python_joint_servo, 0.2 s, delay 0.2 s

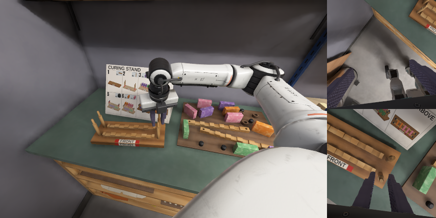R joints 84 55 -81 114 -103 93 78, 465 -255 136, 20 -7 -98, -34 -94 0, 29. L joints 144 27 -127 72 -44 99 -146, 480 216 404, 0 0 -100, 0 -100 0, 128. Torso joints 384. Base. Head -36 40. Camera 139 -50 533, 62 -45 -64, -59 -81 0
right.servo_j([1.470, 0.956, -1.414, 1.996, -1.801, 1.622, 1.363])
right.gripper.move(0.029)
left.servo_j([2.509, 0.467, -2.210, 1.261, -0.776, 1.733, -2.556])
left.gripper.move(0.128)
torso.move(0.384)
base.move(0.000, 0.000, 0.000)
head.move(-0.627, 0.697)

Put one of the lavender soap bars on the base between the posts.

right.servo_j([1.537, 1.093, -1.336, 1.956, -1.693, 1.697, 1.172])
right.gripper.move(0.069)
left.servo_j([2.509, 0.466, -2.209, 1.260, -0.776, 1.733, -2.556])
